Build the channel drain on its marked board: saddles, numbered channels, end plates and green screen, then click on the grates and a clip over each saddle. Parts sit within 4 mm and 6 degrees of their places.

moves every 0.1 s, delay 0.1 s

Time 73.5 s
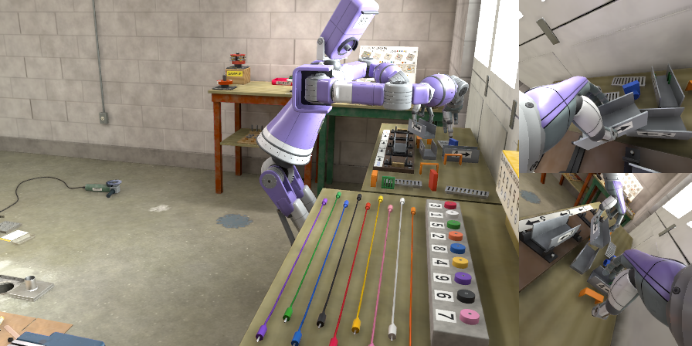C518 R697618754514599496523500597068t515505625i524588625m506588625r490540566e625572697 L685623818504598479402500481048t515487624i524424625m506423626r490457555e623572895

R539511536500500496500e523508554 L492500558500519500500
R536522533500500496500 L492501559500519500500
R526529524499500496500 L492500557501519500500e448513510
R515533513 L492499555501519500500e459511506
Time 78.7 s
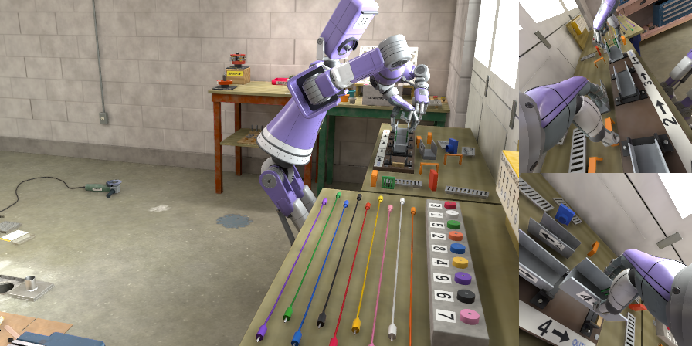C518 R647618758493598481596502472048t516513624i524577626m507577625r490543556e620537706 L682621827486599501515501599067t515495625i524412626m506412626r490460565e634568888

L503500472500530497500e533492469
Rt501521497m499490497 L502500472499531497500e531492467
L503500472499531497500e528494466
L503501473498530498500e526498465
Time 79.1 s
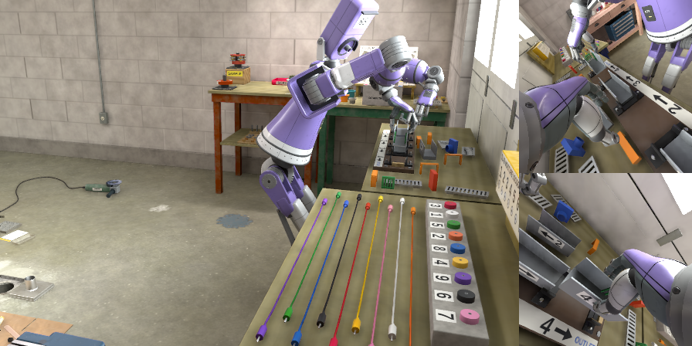C518 R647618758492598481596502472048t516513624i524577626m506576625r490543556e620537706 L683621816492599506556500583067t515495625i524412626m506412626r490460565e647566875

L503500473498531498500e525498462
L502500473498531498500
L502501473498530498500
L502503473498531499500
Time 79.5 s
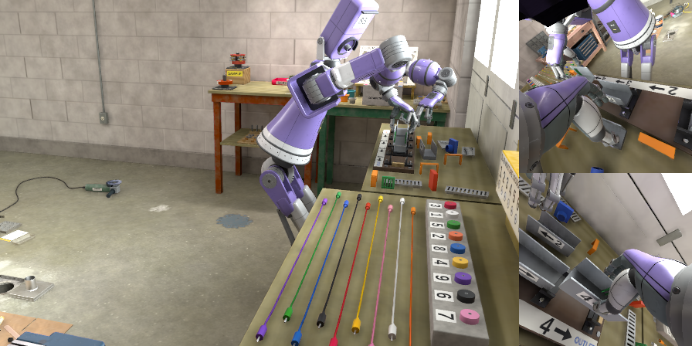C518 R647618758492598481596502472048t516513624i524576625m506576625r490543556e620537706 L684621804497600505586500551067t515495625i524412626m506412626r490460565e656566859

L503505473498532499500e516502457
Rt500522497i500490498m500491498 L503508474498531499500e513500457
L503513477498531499500
L502517480497530499500
